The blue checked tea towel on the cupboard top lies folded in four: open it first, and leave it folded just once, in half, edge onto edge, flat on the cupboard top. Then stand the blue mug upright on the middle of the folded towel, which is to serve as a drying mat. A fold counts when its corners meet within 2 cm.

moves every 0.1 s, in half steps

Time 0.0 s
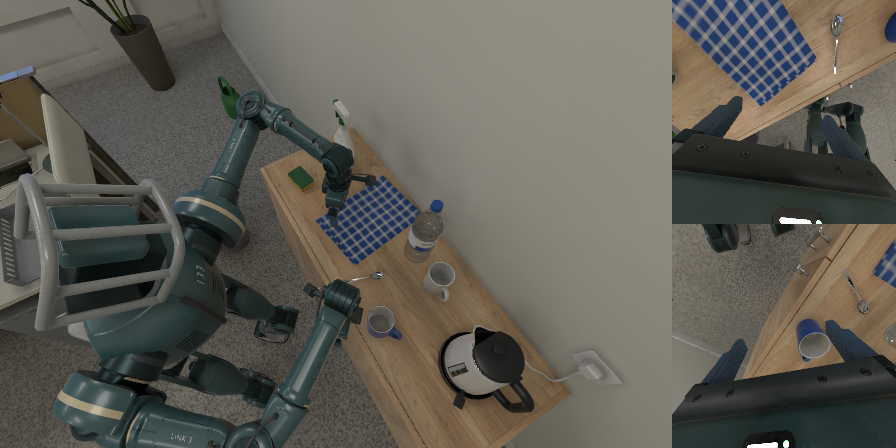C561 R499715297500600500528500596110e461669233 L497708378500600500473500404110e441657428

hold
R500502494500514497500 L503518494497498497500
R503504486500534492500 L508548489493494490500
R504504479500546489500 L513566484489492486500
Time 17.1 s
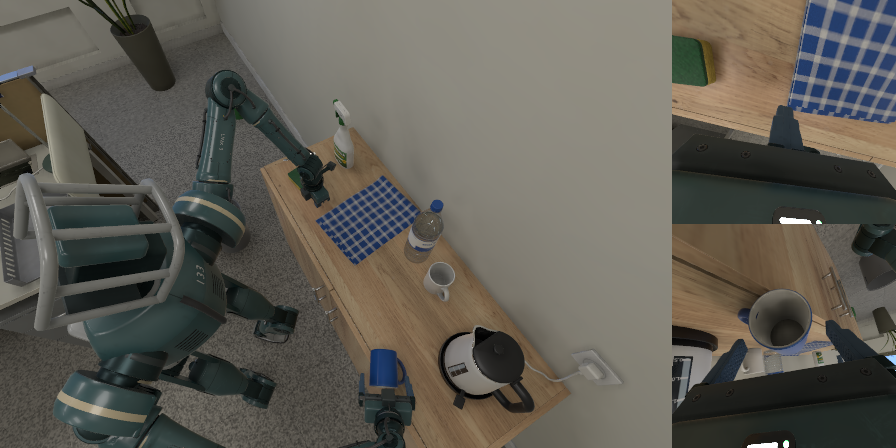C561 R527749267505571571400500506110e450707217 L477746404502600502555500417000e429634420

R501524527
R501520521500500500482
R501516516
R500512511
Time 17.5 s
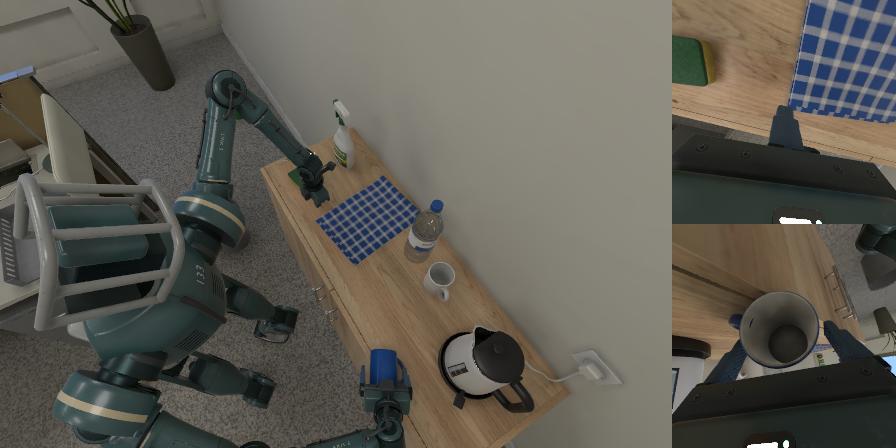C561 R527754272505571571400500507101e451708220 L477746404502600502555500417000e429634420

R500506506
hold
R500500500
R500500500500500500474
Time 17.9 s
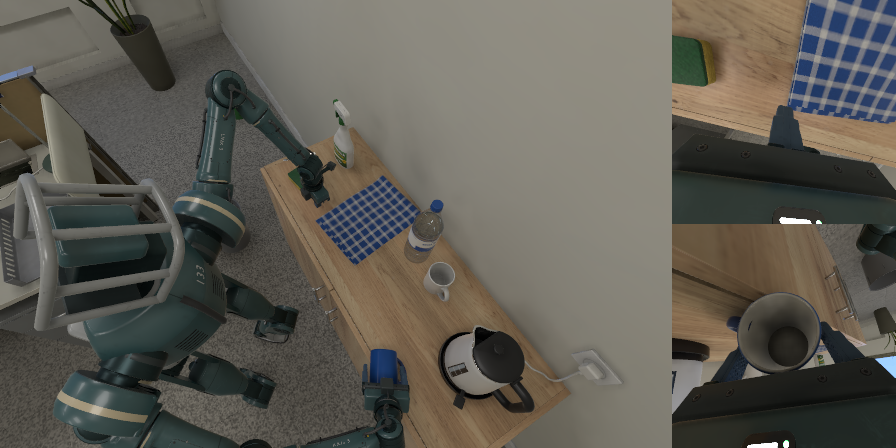C561 R527755272505571571400500506092e451709221 L477746404502600502555500417000e429634420

hold
hold
hold
hold
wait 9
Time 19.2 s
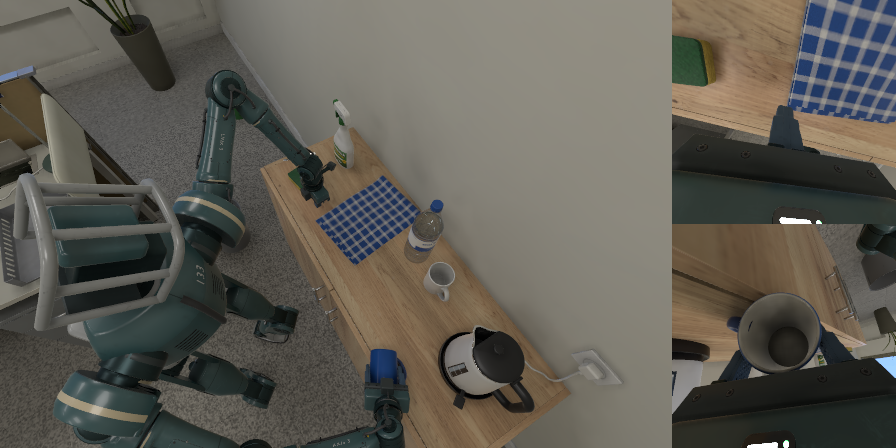C561 R527755272505571571400500507078e451709221 L477746404502600502555500417000e429634420

R503486503 L508500469499494501500
R507474504 L518504442497490503500
R510466504 L516516450497492503500
R510468504499500499500 L507528473
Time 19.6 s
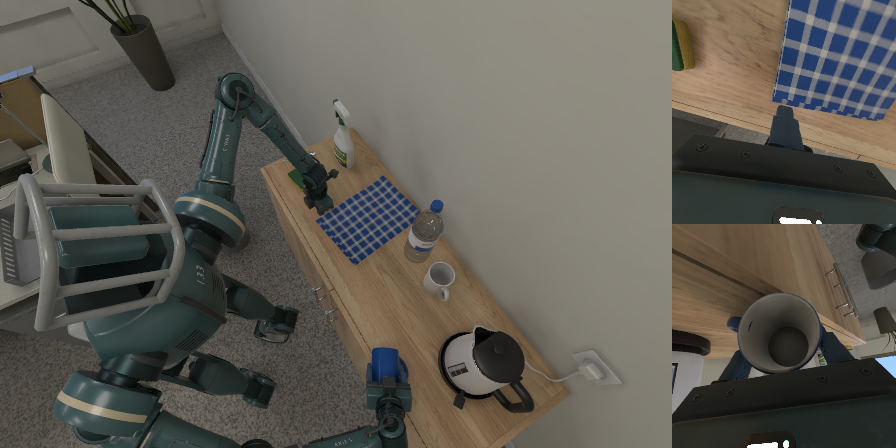C561 R528751273505571570400500506078e452706221 L480747396500600500560500420000e435637421

R516474501489494486500 L503536489
R521482499477486475500 L503538497500500500500
R525486497470484467500 L501524501
R525490497467484465500
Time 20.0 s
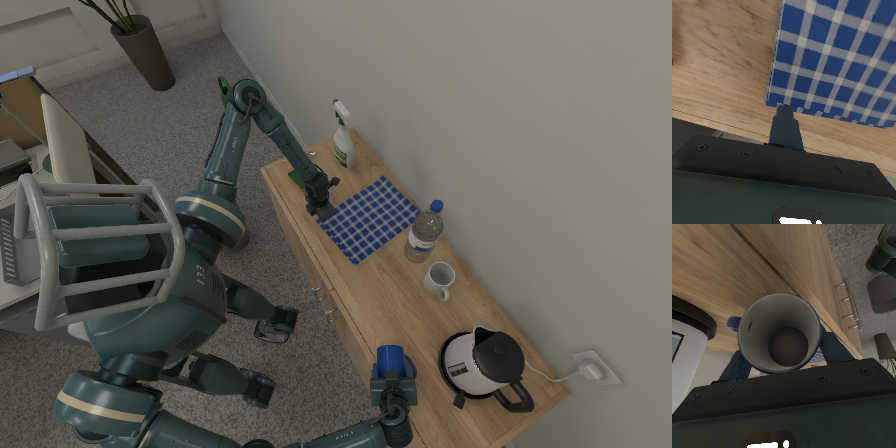C561 R533747273512580559401517497078e454702221 L480754395500600500560500420000e439643423

R525492494467482465500
R527494493465480467500 L499500499
R525494494463478469500
R521494493463478469500
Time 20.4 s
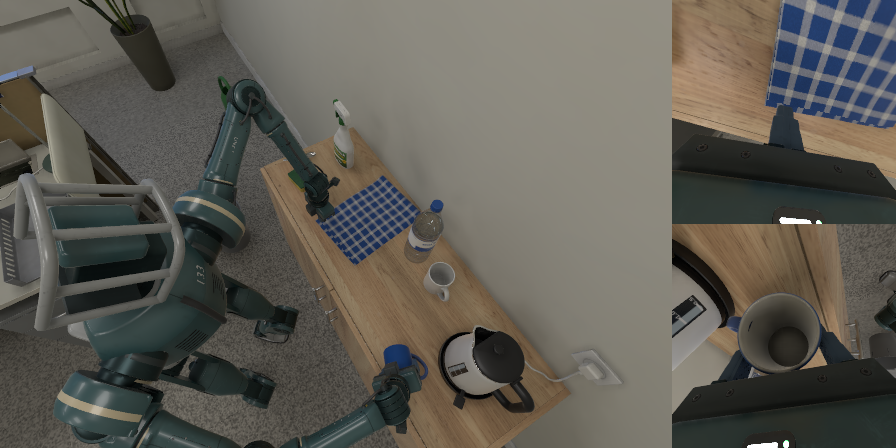C561 R539746272526589539411537475078e455697221 L480754394500600500560500420000e439643423

R518496490463480472500
R520496489460480475500
R517498492459478476500
R514498489459478476500
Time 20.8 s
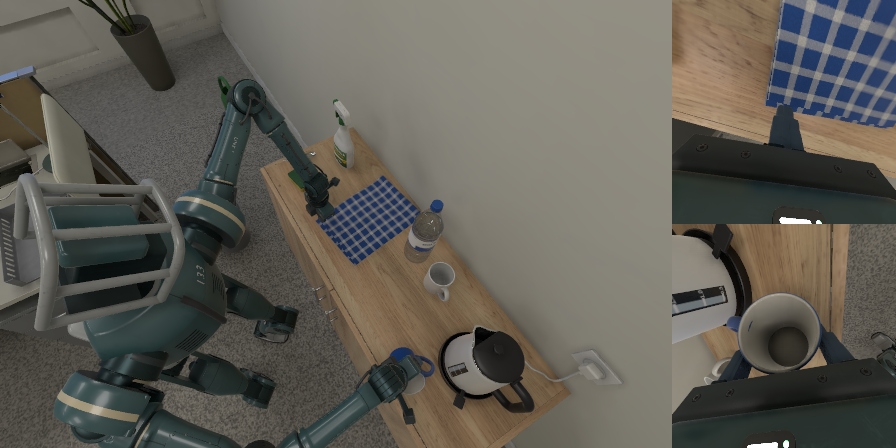C561 R543746270539591516425542448078e457693223 L480754394500600500560500420000e439643423

R511500486459480479500
R510500484456480482500
R507502487455480483500
R506502486455480483500
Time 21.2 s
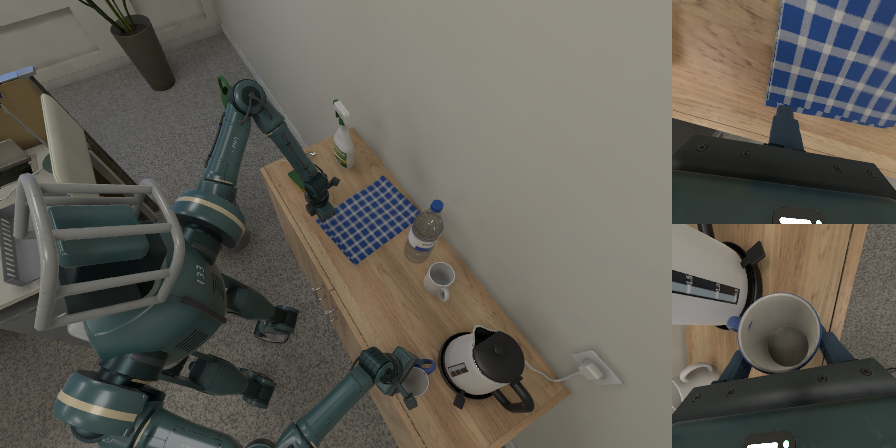C561 R545746266552585493441530425078e458690225 L480754394500600500560500420000e439643423

R506502483455480486500
R504504484455482489500
R503506486460486489500
R501508490469488492500
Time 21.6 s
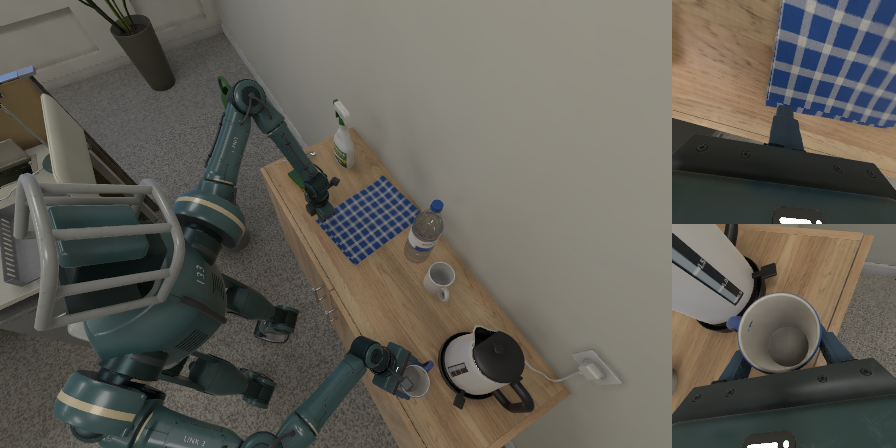C561 R546748263562574474454507412078e459689228 L480754394500600500560500420000e439643423

R501512493482494496500
R499516499
R499510501
hold
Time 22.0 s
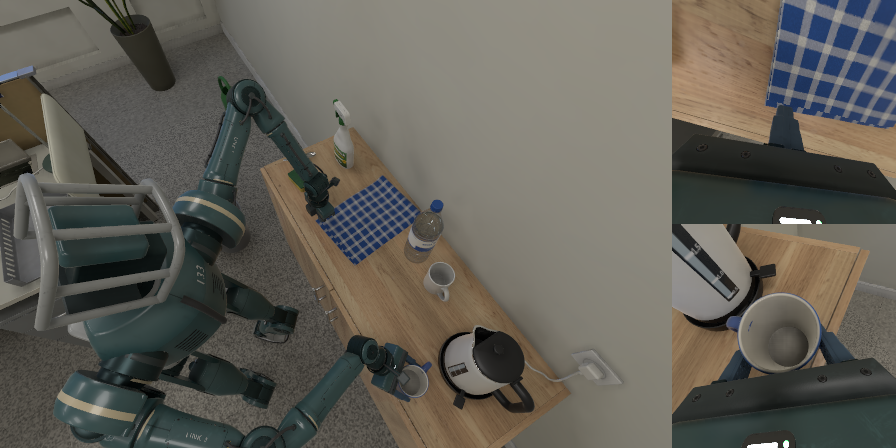C561 R546750262564571469456500410078e459690229 L480754394500600500560500420000e439643423

R500498500
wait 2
R499504499
R500508500
R500510500
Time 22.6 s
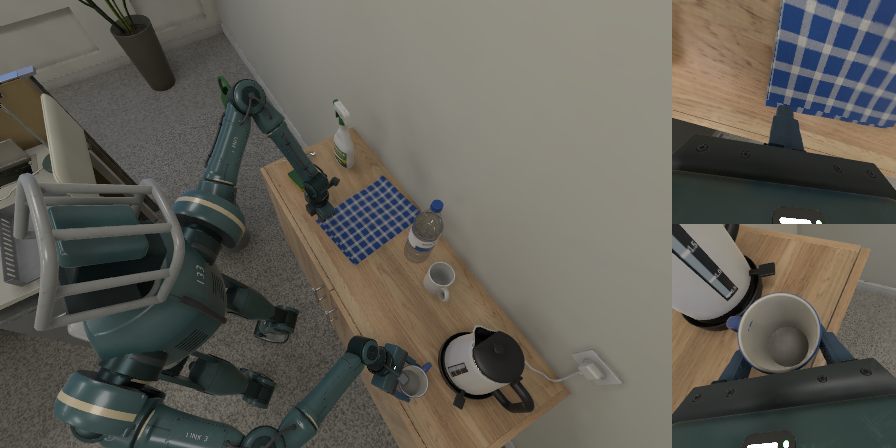C561 R546751262563571469456500410078e459691230 L480754394500600500560500420000e439643423

R499510501
R500498500
hold
R500498500
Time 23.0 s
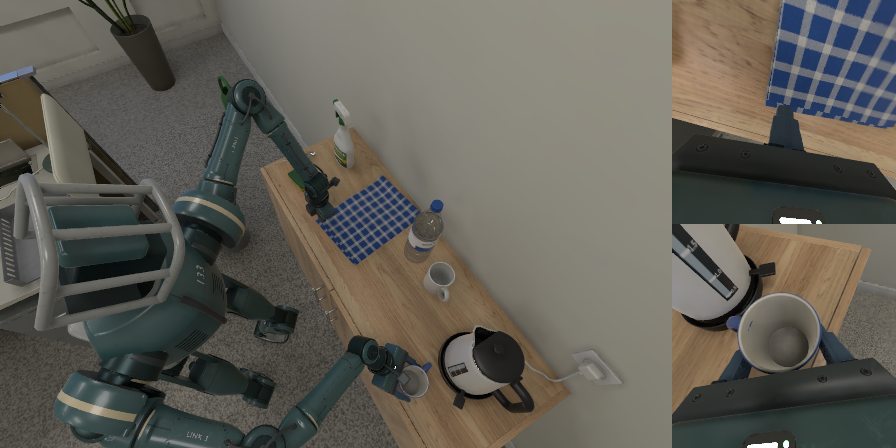C561 R546752262563571469456500410078e459691230 L480754394500600500560500420000e439643423

hold
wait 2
R499500501500500500510
R499500501500500500505
hold
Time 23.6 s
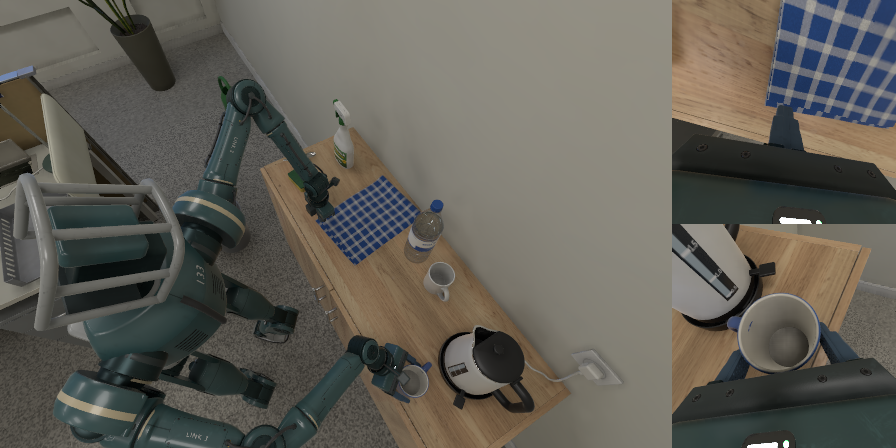C561 R546751262563571469456500410083e459691230 L480754394500600500560500420000e439643423

hold
R499498499500500500517
R493490501
R486480506
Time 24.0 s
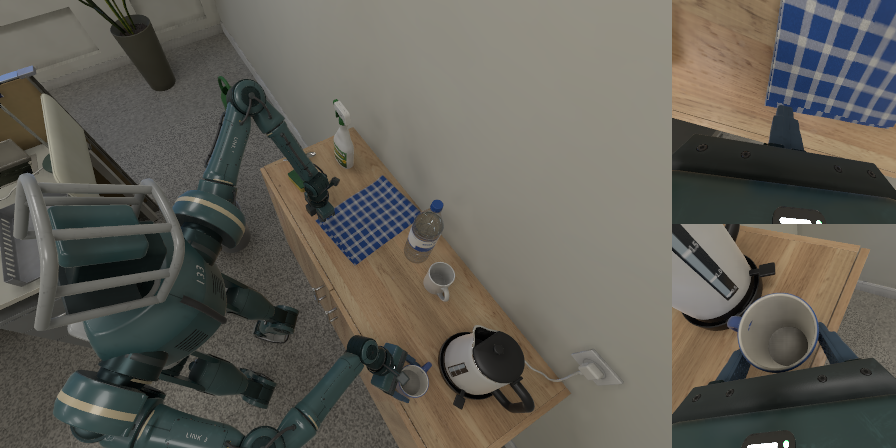C561 R546751262563571469456500410083e459690229 L480754394500600500560500420000e439643423

R476466513
R465452518
R458446525
R456450538500494503488
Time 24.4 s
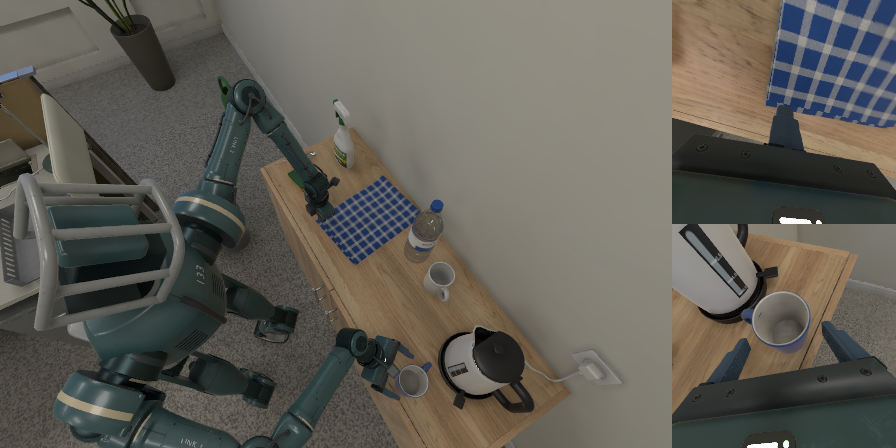C561 R538741267564571470456500410100e459685225 L480754394500600500560500420000e439643423

R460470559503474508500
R466488576504456513477
R470500586506448511500
R473506595506446508466
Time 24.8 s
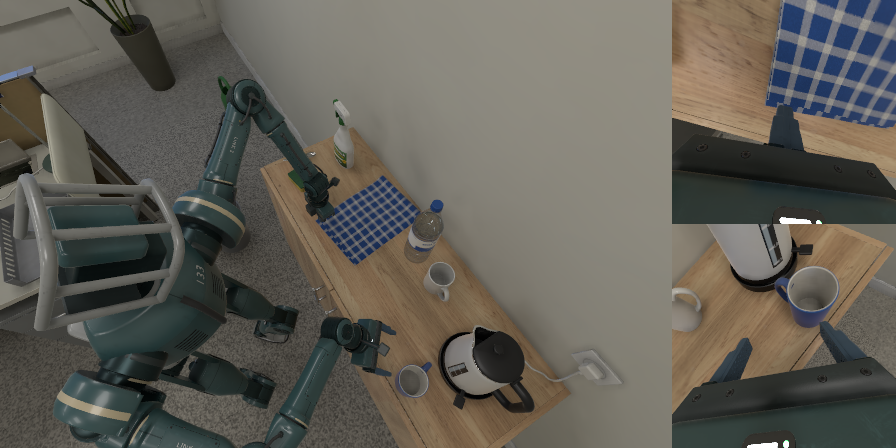C561 R531737282564576490484501401091e459682224 L480754394500600500560500420000e439643423

R476512598506446506500e503504511
R479516598507446501472e504506516
R482520600508446497500
R484524603508448494479
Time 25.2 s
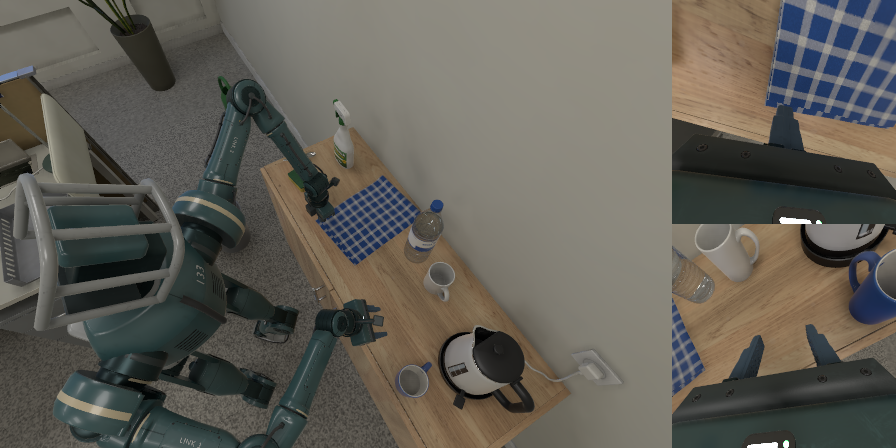C561 R526740304561577520525506403055e460684228 L480754394500600500560500420000e439643423

R487526603508450489500
R492530605508450483486
R496534606510450479500
R497538605511452477486e501536558
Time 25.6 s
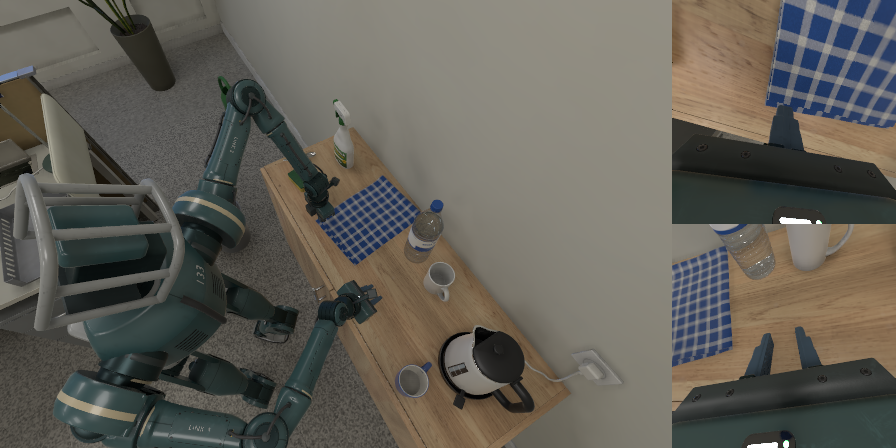C561 R524747328556568548560506421032e461692237 L480754394500600500560500420000e439643423

R499540606513454473500e500532571
R499536595511460475500e496526569
R499520552506478486500
R501504513
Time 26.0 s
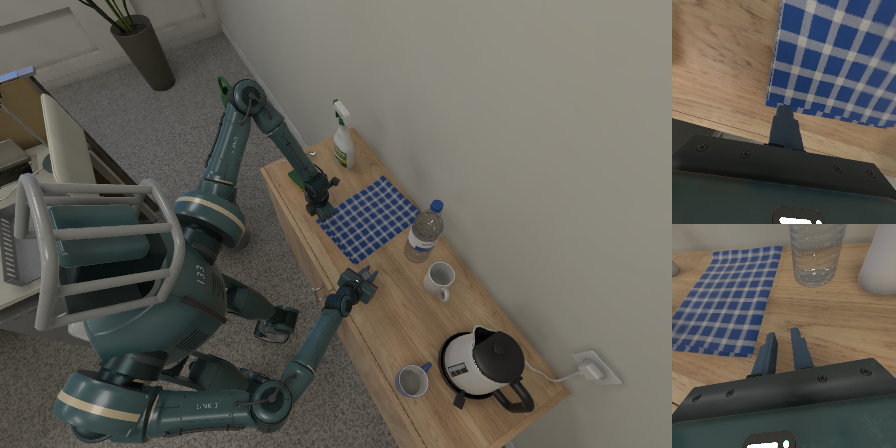C561 R524754347550555567580500440020e460697250 L480755394500600500560500420000e439643423

R503500497501500499500
hold
hold
R489502520 L497510494
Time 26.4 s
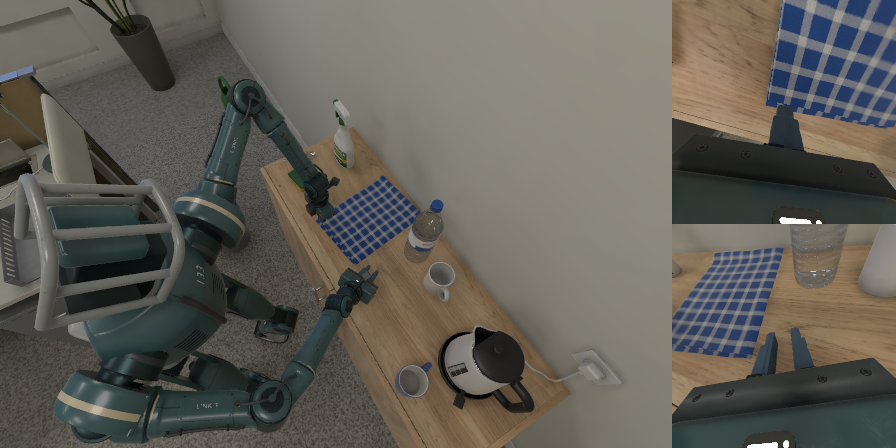C561 R524754346550554567580499441020e460697250 L480754394500600500560500420000e439643423

R479506541 L494518489
R475508551 L493524490
R476506547 L493524490
R483510531 L494522489
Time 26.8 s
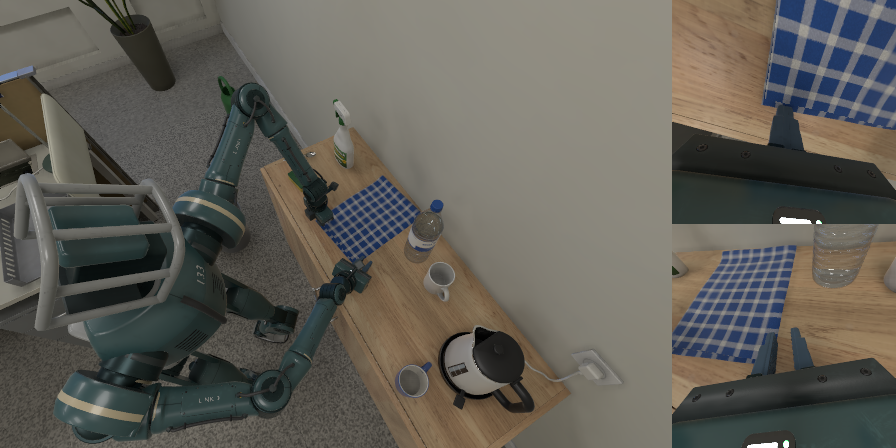C561 R519755356550554567580500440020e458702256 L479759392500600500560500420000e441647424

R490516516 L493520490
R496512507 L497512494
hold
L500500500
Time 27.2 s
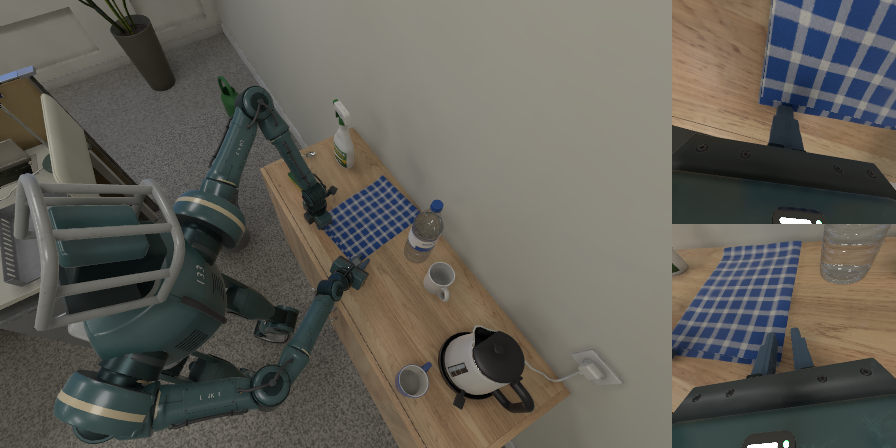C561 R518758358550554567580499440020e457705259 L478762391500600500560500420000e442650425

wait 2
L500502500
L500504500
L500504500
L500504500
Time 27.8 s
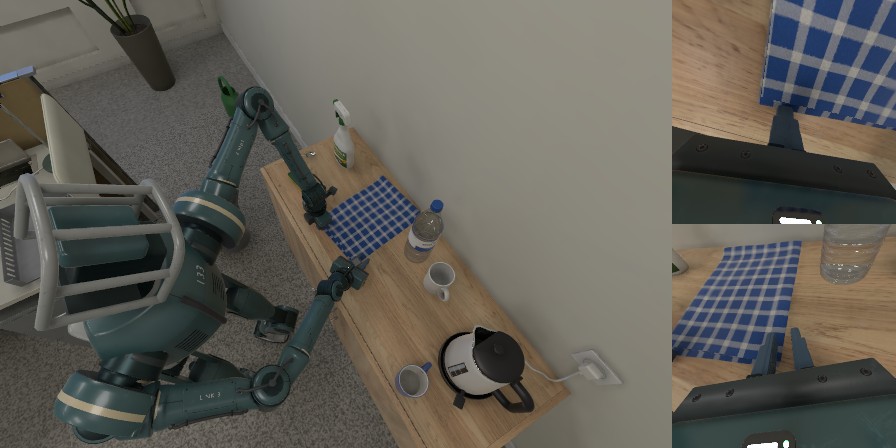C561 R518758358550554567580499440020e457705258 L478762391500600500560500420000e442650425

L500506500
L500506500
hold
L500506500
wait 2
R500502500
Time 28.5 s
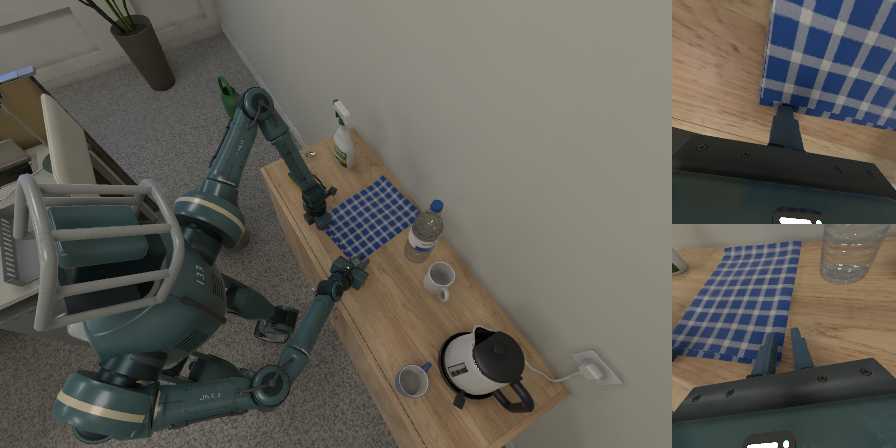C561 R518757358550554567580499440020e457705258 L478763391500600500560500420000e442651425

R500508500
R500512500
R501512501
R501512501
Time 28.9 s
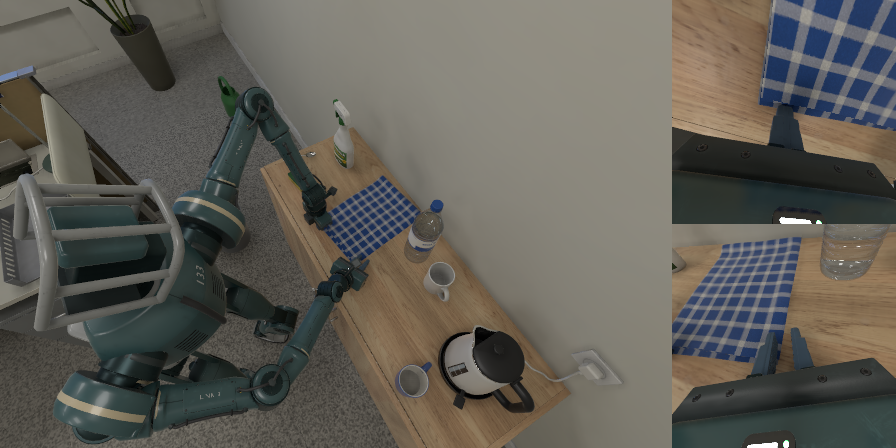C561 R518760358550554567580499440020e456706259 L478763391500600500560500420000e442651425

R500512500
R500510500 L500504500
R500500500
R500500500
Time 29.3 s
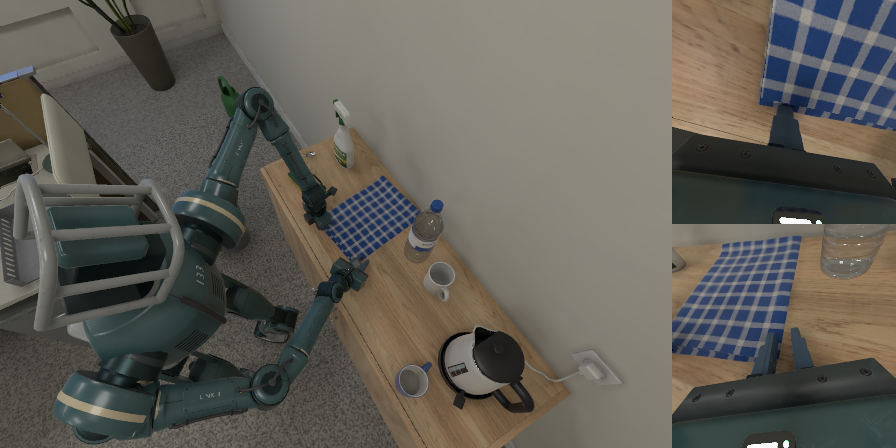C561 R518760358550554567580500440020e456707259 L478763391500600500560500420000e442651425

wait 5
R500502500
R503504500 L500506500
R504504499500500503500
R507504496
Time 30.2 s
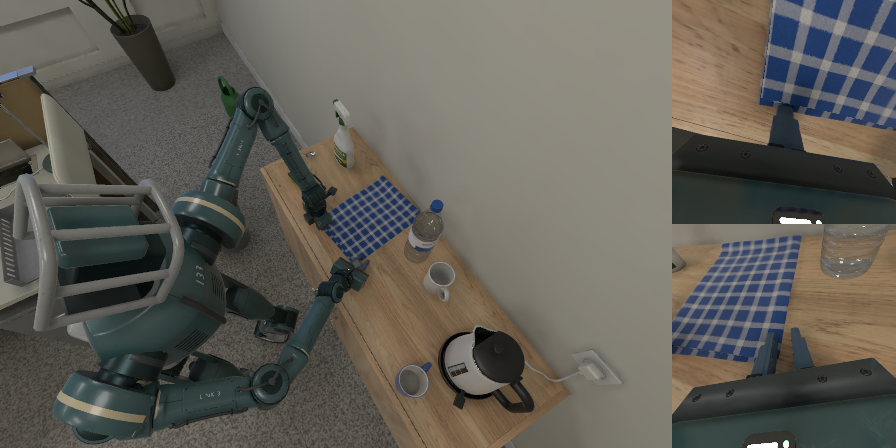C561 R518760358550554568580500440021e456706259 L478763391500600500560500420000e442651425

R514504494
R520504492
R524504487
R525504486 L500504500
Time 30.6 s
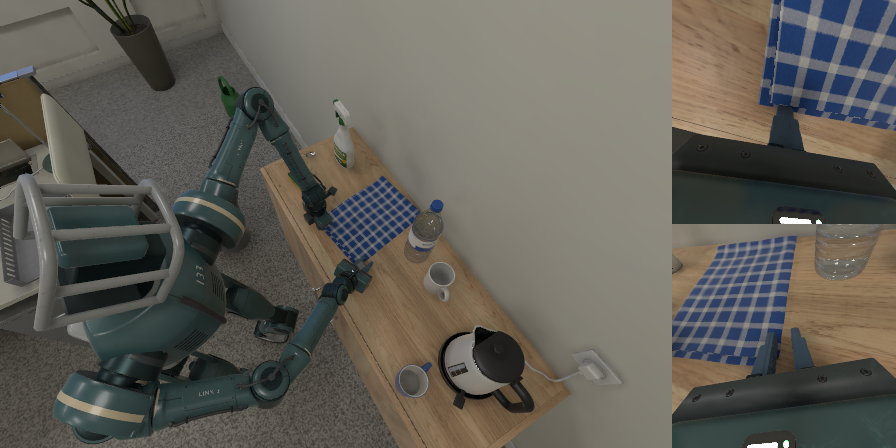C561 R521761357549555568580501441021e457703261 L478763391500600500560500420000e442651425

R527504487
R528504486 L500506500
R528504486
R528504486499502499500
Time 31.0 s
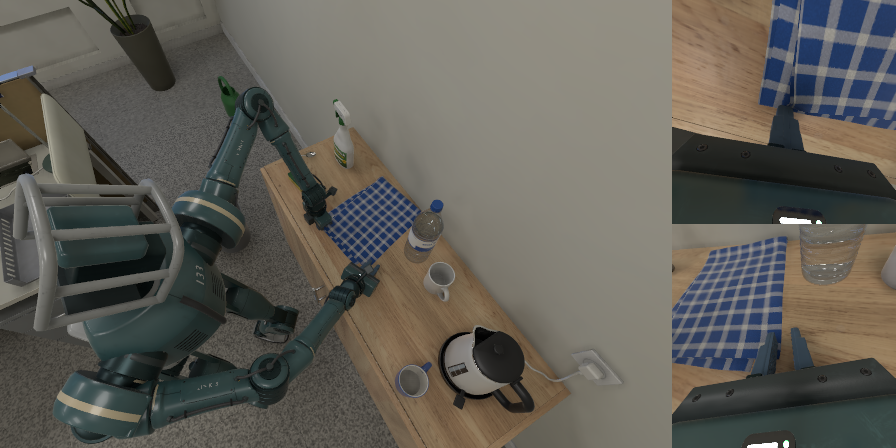C561 R527761354550554568580501440021e458698264 L478763391500600500560500420000e442651425

R527504487
R523504489
R514504492
R506504497
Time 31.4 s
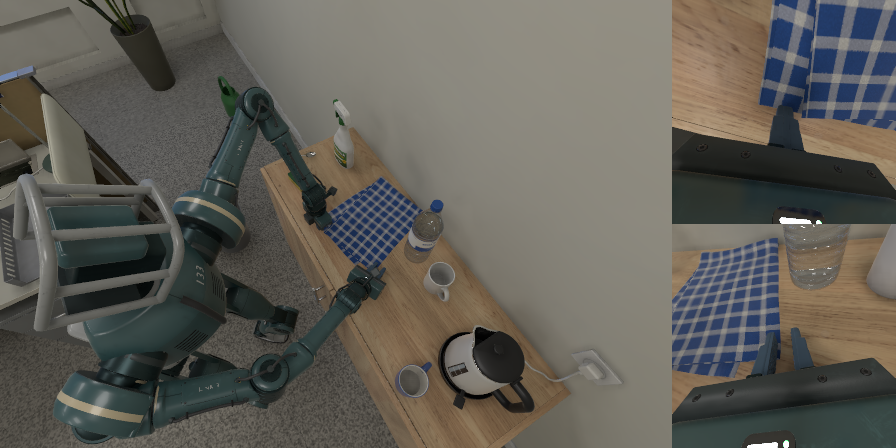C561 R531761351550554567580500440021e457702264 L478763391500600500560500420000e442651425

hold
hold
R501486499 L499484499
R499468496499500501504e513468482 L499464496500500500510
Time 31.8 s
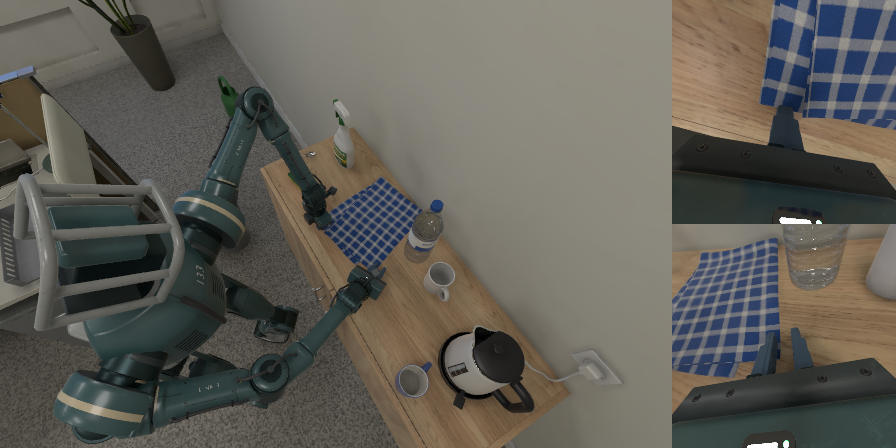C561 R532760351550555567580500440020e458701263 L478761391500600500560500420000e442649425

R486462486497500503500e517460463 L507460490500502500506
R475468472e518462445 L516466484500506500500
R466474460496502504508 L528476477501510501508
R456476448493502507500 L545488463501518501500e517554517
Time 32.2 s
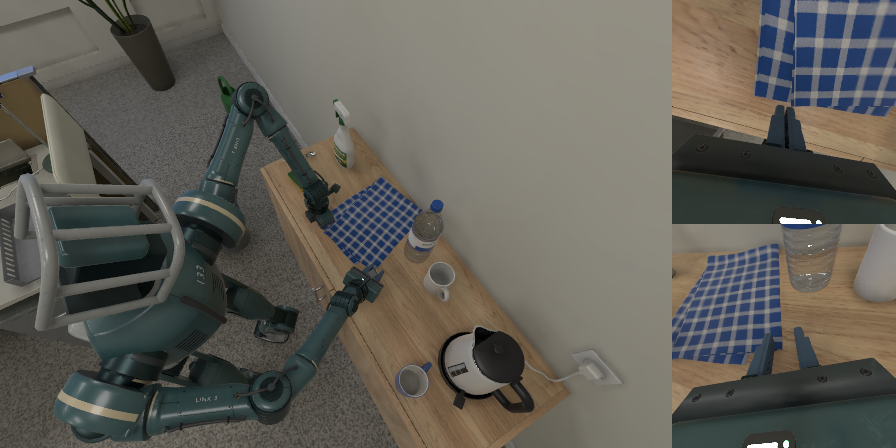C561 R527752345550557565580500439033e461694252 L481754387500600501556501417005e441646424

R450476439493502507500 L558496453503524503500e520614534
R455480446494502506509 L554498458503522503510e517632531
R467488462496502504500 L538498473501514501500e516588513
R476492473 L530498484501510499500
